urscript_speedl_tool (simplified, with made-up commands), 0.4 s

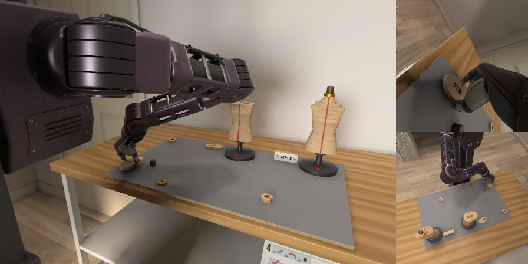R -218 331 716, 18 94 29, -85 0 52, 24, tips 13 14 104, 12 65 105, 5 37 58, -8 33 52, -18 33 47. Base. Camera 360, 0 31 95, 100 1 0

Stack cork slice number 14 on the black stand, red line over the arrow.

speedl(in_tool([-0.017, 0.007, -0.004, -0.41, -0.02, -1.11]), a=5)
rq_move(226)
set_thumb([0.002, 0.006, -0.001])
set_index([0.003, -0.008, -0.001])
set_middle([0.000, 0.003, -0.006])
set_ring([0.000, 0.003, -0.005])
set_little([0.001, 0.003, -0.006])
set_base([0.000, 0.000, 0.000])
